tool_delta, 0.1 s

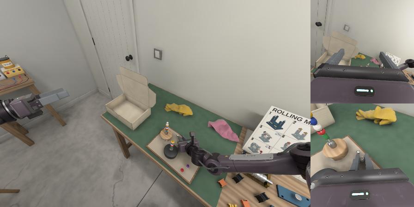R 170 689 409, -18 56 81, 98 0 22, 16. L -339 268 343, 70 7 71, 68 -37 -63, 110. Base. Camera 1538, 0 68 73, 100 0 0

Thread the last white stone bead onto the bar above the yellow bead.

R519497485500500500498 L500500500500500500500 B500500500
